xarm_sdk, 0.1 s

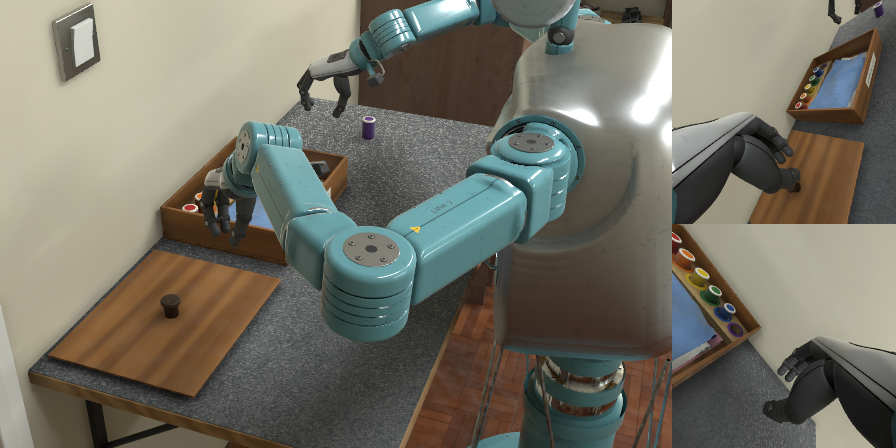R 583 -270 116, 19 -15 -97, 98 9 18, 42, tips 15 18 125, 21 75 125, 4 76 126. L 513 264 153, 10 0 -99, -85 51 -9, 18, tips 15 -31 124, 21 -64 125, 4 -64 125. Base. Camera -25 1221 845, 31 -79 -53, -93 -37 1
right.set_servo_cartesian([582.8, -270.0, 115.9, 169.7, 9.4, 93.5])
right.set_gripper_position(374)
right.move_thumb(15.1, 18.2, 124.6)
right.move_index(21.1, 75.3, 125.5)
right.move_middle(3.8, 75.7, 125.6)
left.set_servo_cartesian([512.8, 263.8, 153.0, -174.9, 3.1, -120.8])
left.set_gripper_position(161)
left.move_thumb(15.2, -30.6, 124.1)
left.move_index(21.2, -63.8, 125.4)
left.move_middle(4.0, -63.7, 125.3)
base.move(0.0, 0.0, 0.0)

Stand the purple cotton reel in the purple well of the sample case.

right.set_servo_cartesian([570.2, -295.4, 115.5, 170.9, 15.6, 100.1])
right.set_gripper_position(376)
right.move_thumb(15.2, 18.0, 124.6)
right.move_index(21.1, 75.4, 125.4)
left.set_servo_cartesian([512.8, 263.8, 153.1, -174.9, 3.1, -120.8])
left.set_gripper_position(165)
left.move_thumb(15.3, -29.8, 124.3)
left.move_index(21.1, -64.1, 125.9)
base.move(0.0, -0.2, 0.0)
